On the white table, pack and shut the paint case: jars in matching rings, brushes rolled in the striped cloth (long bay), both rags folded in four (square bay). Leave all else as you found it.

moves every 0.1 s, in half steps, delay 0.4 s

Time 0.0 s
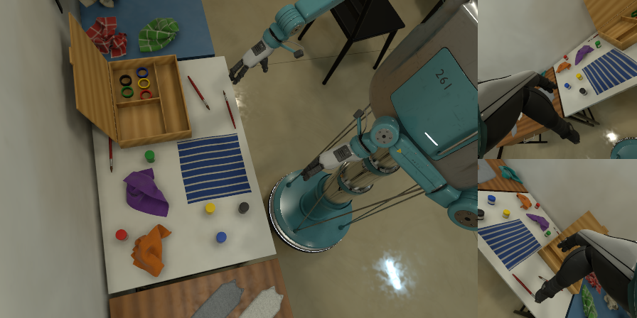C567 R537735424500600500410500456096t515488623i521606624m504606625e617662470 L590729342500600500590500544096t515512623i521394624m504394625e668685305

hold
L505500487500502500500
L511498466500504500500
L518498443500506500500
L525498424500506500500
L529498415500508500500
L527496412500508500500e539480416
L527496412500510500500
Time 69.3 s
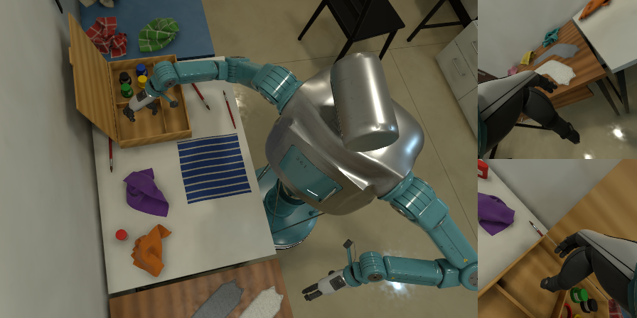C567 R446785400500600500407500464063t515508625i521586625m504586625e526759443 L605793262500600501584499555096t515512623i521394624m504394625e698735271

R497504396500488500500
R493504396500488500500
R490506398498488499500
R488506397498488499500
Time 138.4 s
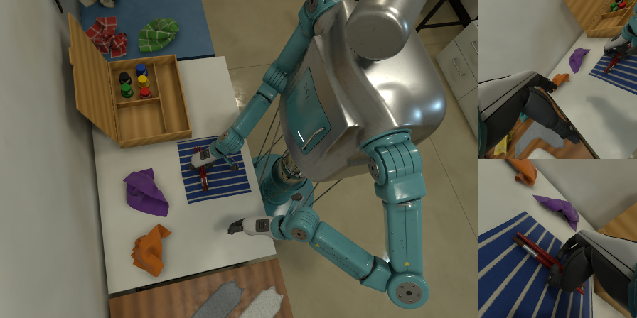C567 R500815367500600499402500480007t517531607i518562608m507543569e564742429 L541756299501600501600499499096t515512623i521394624m504394625e627705260

hold
R500468500
R499436504
R492426516500498500500
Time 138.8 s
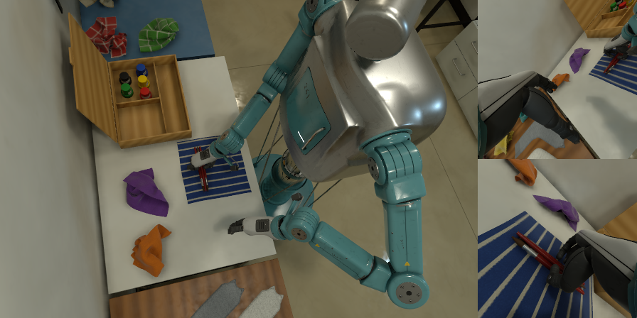C567 R500814367500600499402500480006t517532606i518563608m507543574e564742429 L541756299501600501600499499096t515512623i521394624m504394625e627705260

R481432531
R475438544503496499500e470496557
R474448546503494499500e459492561
R481468531
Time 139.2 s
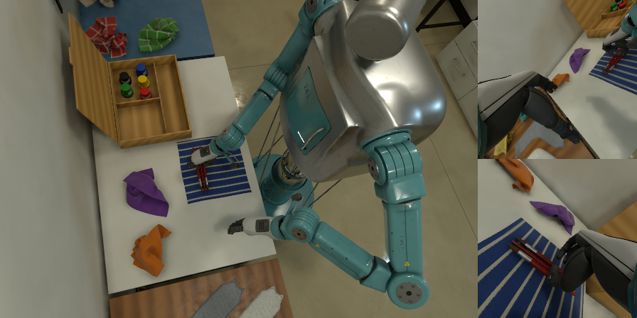C567 R499802369500600499402500479006t518532607i518563608m507543574e565742433 L541756299501600501600499499096t515512623i521394624m504394625e627705260

hold
hold
hold
hold
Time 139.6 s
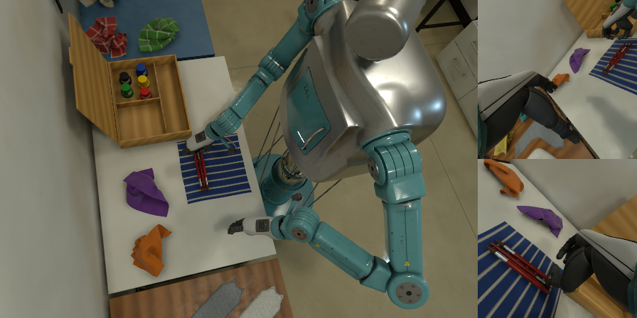C567 R495793377500600500403500476006t518532607i518563608m507543574e559741444 L541756299501600501600499499096t515512623i521394624m504394625e627706260

hold
hold
Rt500497504i499504506m499500505
Rt500486514i499517516m499502520
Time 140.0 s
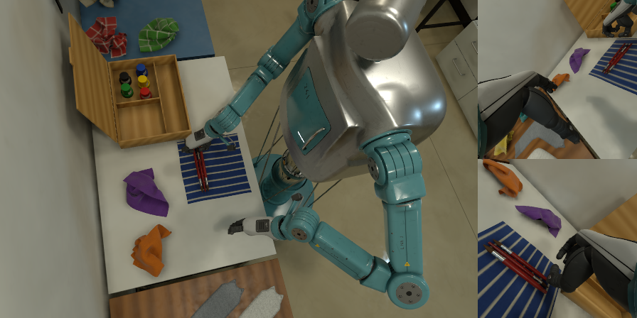C567 R495793377500600500403500477006t518532607i518563608m507543574e559741444 L541756299501600501600499499096t515512623i521394624m504394625e627706260

Rt500470518i501533517m497523542
Rt499462513i503534510m497555546
Rt500471504i505525501m499554531
Rt498484499m500539511
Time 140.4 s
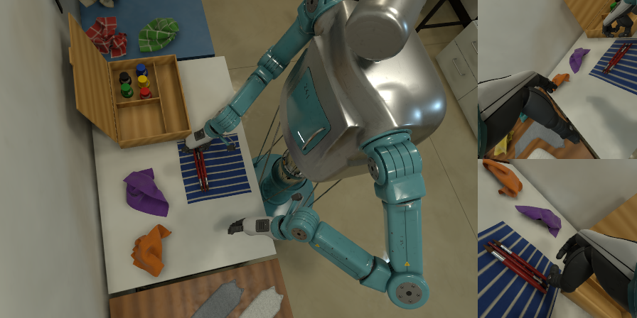C567 R495793377500600500403500477012t518528611i517568615m506542580e559741444 L541756299501600501600499499096t515512623i521394624m504394625e627706260

Rt498493498i502506499m501521500
Rt498497499
Ri500501500
Rm500502500
